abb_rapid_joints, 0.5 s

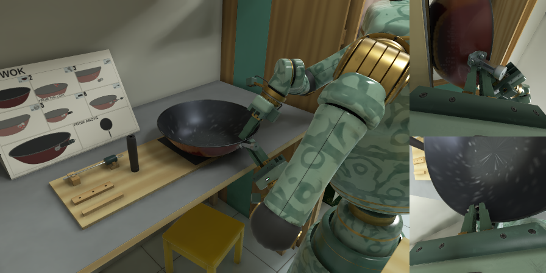R joints 58 1 -76 116 67 -114 -48, 363 134 100, 35 42 -84, 9 -91 -41, 8. L joints 25 40 -93 103 31 111 -4, 340 137 76, 80 -21 56, -54 12 83, 8. Torso joints 286. Base. Camera 24 830 537, 49 -71 -50, -82 -57 1
T_ROB_R: MoveAbsJ [58.0,1.0,-76.4,115.9,66.8,-114.4,-48.1], vmax, fine, tool0;
T_ROB_R: g_MoveTo 8.5;
T_ROB_L: MoveAbsJ [24.8,40.4,-93.1,103.0,31.0,110.5,-4.0], vmax, fine, tool0;
T_ROB_L: g_MoveTo 8.1;
Set_torso [286.4];
Set_base [0.0,0.0,0.0];

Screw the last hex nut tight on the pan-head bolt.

T_ROB_R: g_MoveTo 5.5;
T_ROB_L: MoveAbsJ [19.9,40.2,-86.4,102.3,30.7,105.2,-23.5], vmax, fine, tool0;
T_ROB_L: g_MoveTo 18.0;
Set_base [-0.2,0.0,0.0];
